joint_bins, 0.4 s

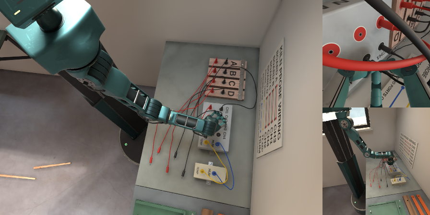R joints -27 17 68 13 -89 -57, 408 311 88, -3 76 -64, 19 64 75, 2, tips 0 -5 151, 9 5 150, -11 6 151. Torso joints 825. Base. Camera 550 -42 1247, -33 15 -93, 70 70 -14

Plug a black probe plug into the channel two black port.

128 129 122 128 133 127 42 128 135 124 128 128 128 128 128 128 128 128 128 128
